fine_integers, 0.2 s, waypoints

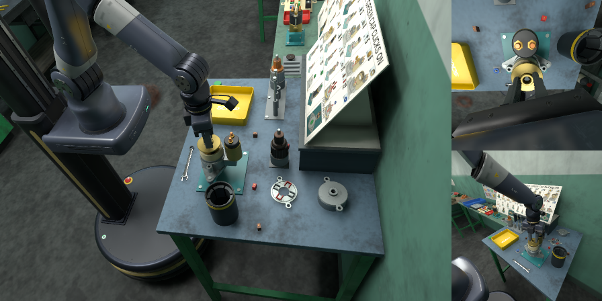R 464 -115 154, -1 0 -100, 27 -96 0, 27. Base. Camera 705 -663 793, -22 61 -76, 97 17 -14
46432,-11519,15380,31108,4258,-92,2702,0,0,0

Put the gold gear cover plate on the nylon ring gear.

46551,-11418,14736,31108,4257,-90,2209,-7,1,0
